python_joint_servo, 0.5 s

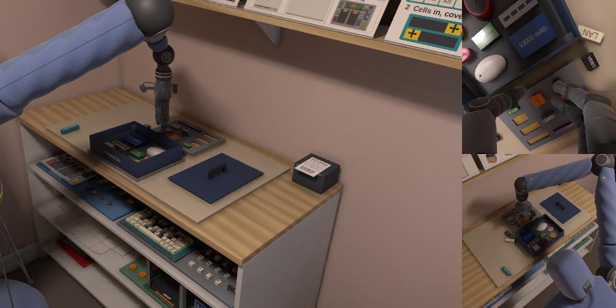R joints 124 24 -121 105 -67 26 102, 751 -86 94, 0 0 -100, 41 91 0, 50, tips 0 -37 176, 15 36 178, -15 35 178. Torso joints 497. Base. Camera 12 -1432 782, 55 69 -47, 80 -59 7
arm.servo_j([2.164, 0.418, -2.113, 1.825, -1.166, 0.450, 1.775])
arm.gripper.move(0.050)
arm.move_thumb(0.000, -0.037, 0.176)
arm.move_index(0.015, 0.036, 0.178)
arm.move_middle(-0.015, 0.035, 0.178)
torso.move(0.497)
base.move(0.000, 0.000, 0.000)

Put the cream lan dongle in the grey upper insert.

arm.servo_j([2.213, 0.305, -2.105, 1.868, -1.084, 0.489, 1.216])
arm.move_middle(-0.015, 0.036, 0.177)
